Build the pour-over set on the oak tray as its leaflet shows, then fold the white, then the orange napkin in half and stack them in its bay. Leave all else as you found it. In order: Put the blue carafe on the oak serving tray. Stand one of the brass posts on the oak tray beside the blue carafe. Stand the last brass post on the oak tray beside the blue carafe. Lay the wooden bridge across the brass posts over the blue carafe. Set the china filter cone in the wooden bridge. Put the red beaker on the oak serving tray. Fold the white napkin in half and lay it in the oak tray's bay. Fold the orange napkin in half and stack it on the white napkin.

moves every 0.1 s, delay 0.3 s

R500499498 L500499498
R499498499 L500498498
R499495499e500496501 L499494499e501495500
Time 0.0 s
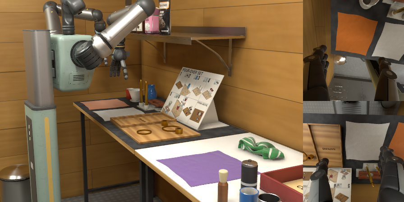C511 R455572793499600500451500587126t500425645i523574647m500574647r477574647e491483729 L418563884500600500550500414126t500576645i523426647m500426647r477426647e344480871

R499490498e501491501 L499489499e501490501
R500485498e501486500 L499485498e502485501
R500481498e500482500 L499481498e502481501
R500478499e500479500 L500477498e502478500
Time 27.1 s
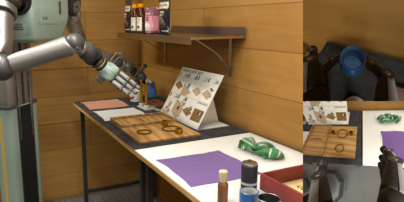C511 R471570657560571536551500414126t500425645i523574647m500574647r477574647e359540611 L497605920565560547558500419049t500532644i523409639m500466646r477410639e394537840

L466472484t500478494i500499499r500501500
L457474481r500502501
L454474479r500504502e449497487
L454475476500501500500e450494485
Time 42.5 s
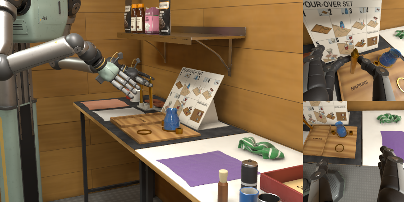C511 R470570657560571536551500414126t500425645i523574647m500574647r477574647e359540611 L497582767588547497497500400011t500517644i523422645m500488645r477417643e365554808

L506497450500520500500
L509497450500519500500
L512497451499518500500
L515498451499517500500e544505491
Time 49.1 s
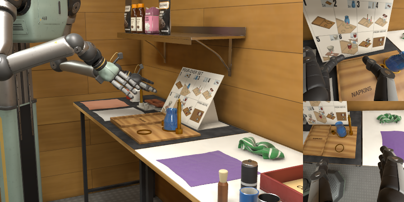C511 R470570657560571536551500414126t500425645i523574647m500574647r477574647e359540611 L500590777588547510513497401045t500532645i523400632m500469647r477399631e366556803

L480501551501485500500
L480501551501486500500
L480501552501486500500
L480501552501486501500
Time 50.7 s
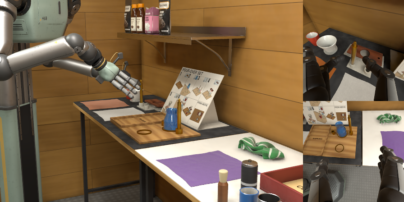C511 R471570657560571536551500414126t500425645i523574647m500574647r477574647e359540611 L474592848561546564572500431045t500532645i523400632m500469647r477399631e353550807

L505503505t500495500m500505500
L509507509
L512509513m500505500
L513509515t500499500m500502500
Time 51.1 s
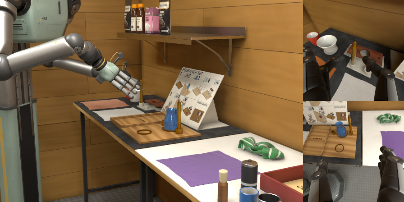C511 R470570657560571536551500414126t500425645i523574647m500574647r477574647e359540611 L474592848561546564573500431045t500532645i523400631m500469647r477399631e354550807

L512509514t500495499i500502502m500509498r500499499
L510508511t500499500i500499500m500501500r500497497
L505504506t500498500i500500501m500504499r500497498
Li500499499m500497501r500496496
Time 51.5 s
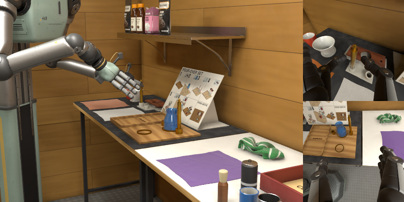C511 R471570657560571536551500414126t500425645i523574647m500574647r477574647e359540611 L479596853561546564573500431036t500528645i523398629m500475647r477400632e358551809

Lr500497497
Li500499499
Lm500499500
hold
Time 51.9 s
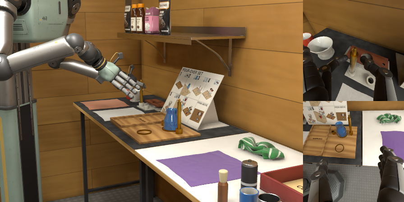C511 R471570657560571536551500414126t500425645i523574647m500574647r477574647e359540611 L482598856561546564573500431031t500526644i523398630m500478646r477398630e361552810

Lt500498501m500504500
Lt500496500m500505500
Lt500496500m500505500
Lt500495500m500505500
Lt500495500m500505500
Lt500495500m500505500
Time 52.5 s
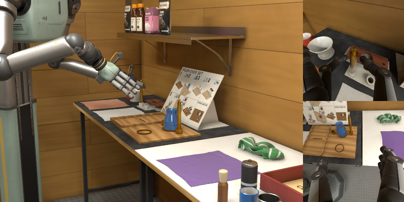C511 R471570657560571536551500414126t500425645i523574647m500574647r477574647e359540611 L482598856561546564573500431027t500524645i523397629m500479647r477397629e361552810

Lt500495500m500505500
Lt500495500m500505500
Lt500499500m500502499
Lt500493497i500503502m500512495r500503503
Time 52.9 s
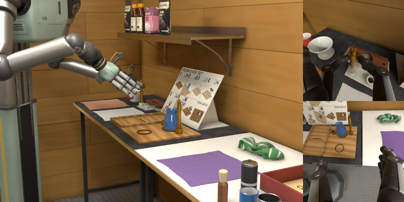C511 R471570657560571536551500414126t500425645i523574647m500574647r477574647e359540611 L482598856561546564573500431018t500519645i523397629m500484647r477397629e361552810

Lt500487494i500506505m500522489r500506505
Lt500482491i500506505m500528485
L499493501t500483492i500506505r500506505e500498505
L499483500t500483492i500506505r500506505e498496506
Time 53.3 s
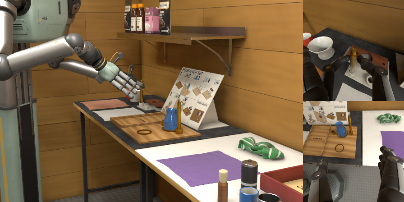C511 R471570657560571536551500414126t500425645i523574647m500574647r477574647e359540611 L482598856561546564573500431014t500517645i523398630m500486647r477398629e361552810

L500477497500501500500i500507505r500507505e498497504
L502476490500502500500i500507504r500507505e498498502
L506481477500505500500i500507504r500505504
L510490462500509500500i500507504r500506504
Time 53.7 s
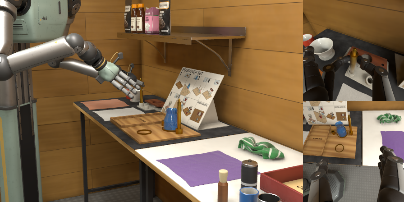C511 R471570657560571536551500414126t500425645i523574647m500574647r477574647e359540611 L482595856561546564572500431011t500516644i523405635m500487646r477404635e361551811

L512497452500511500500i500507504r500504502
L513499448500512500500i500507504r500501500e502504493
L513499448500513499500i500507503e503503495
L513498449500513499500e504504495
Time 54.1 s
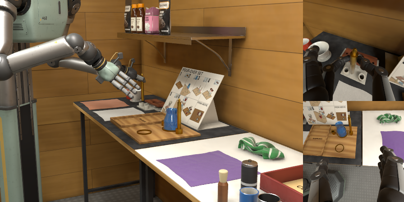C511 R470570657560571536551500414126t500425645i523574647m500574647r477574647e359540611 L485588846566546559567500426011t500516644i523413640m500487646r477411640e360551810

L513498449500513500500e506504494
L513499449500513500500e507504495
L513499450500514500500
L513498449499515500500
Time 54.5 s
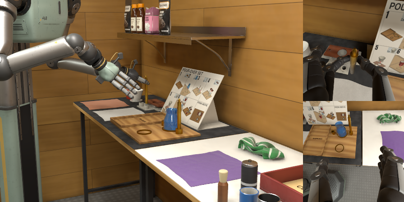C511 R471570657560571536551500414126t500425645i523574647m500574647r477574647e359540611 L491588823576546547552500415011t500516644i523422645m500487646r477417644e361553807

L513498450499515500500
L513498450500516500500
L513498449500518499500e514502507
L512499450499518500500e516501510
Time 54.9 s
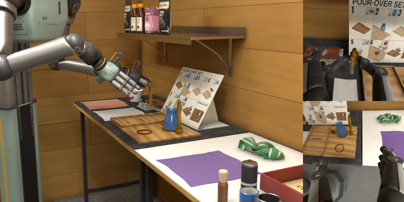C511 R471570657560571536551500414126t500425645i523574647m500574647r477574647e359540611 L497588800583546530534500406011t500516644i523422645m500487646r477417644e364555805

L513499450499518500500e520501509
L513498450500519500500
L513498450500520500500
L513498450499520500500
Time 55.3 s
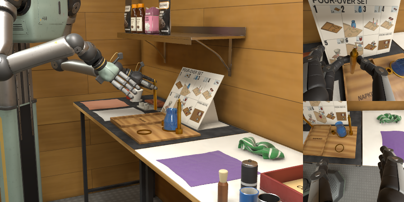C511 R470570657560571536551500414126t500425645i523574647m500574647r477574647e359540611 L503587778588546508509500400011t500516644i523422645m500487646r477417644e370556807

L513499450499520500500
L511499453500518500500
L509500460500515500500e528501500
L506500472499511500500
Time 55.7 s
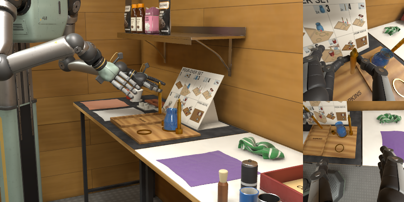C511 R470570657560571536551500414126t500425645i523574647m500574647r477574647e359540611 L509587755587546483480500402011t500516644i523422645m500487646r477417644e380557809

L503500484499507500500
L500499493
hold
hold
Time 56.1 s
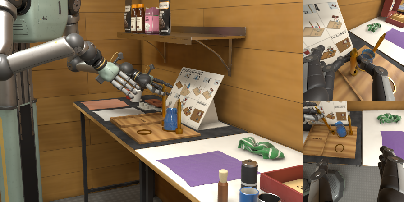C511 R471570657560571536551500414126t500425645i523574647m500574647r477574647e359540611 L514587737581546464459500409011t500516644i523422645m500487646r477417644e391557809

hold
L500504501501500500500
L500509500502500500500
L500511500
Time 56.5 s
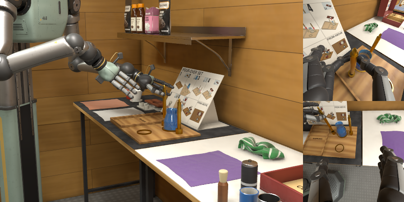C511 R470570657560571536551500414126t500425645i523574647m500574647r477574647e359540611 L514587735580546462457500410011t500516644i523422645m500487646r477417644e392557808

L499511500
L499512500
L499511500
L499511501
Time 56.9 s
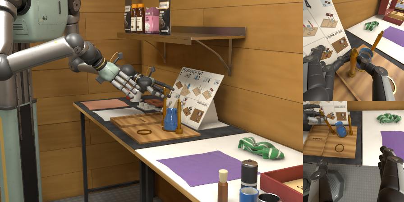C511 R471570657560571536551500414126t500425645i523574647m500574647r477574647e359540611 L514591735580547463457502410011t500516644i523422645m500487646r477417644e392558807

L498510501
L498506501
hold
hold
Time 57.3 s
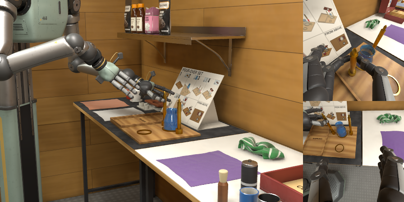C511 R470570657560571536551500414126t500425645i523574647m500574647r477574647e359540611 L514596735580547463457502410011t500516644i523422645m500487646r477417644e392558806

Lt500491497m500515494r500497498
Lt500501500m500501500r500499500
Lm500499500
hold
L500500500t500501500
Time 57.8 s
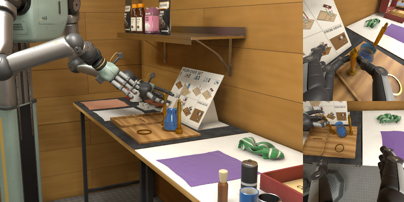C511 R470570657560571536551500414126t500425645i523574647m500574647r477574647e359540611 L514598735580546463457502410011t500516644i523422645m500487646r477417644e392558806

Li500498499m500499500
Lt500506500i500493497m500494500r500495497
Lt500511500i500487493m500489500r500489493
Lt500513500i500486492m500487500r500491494
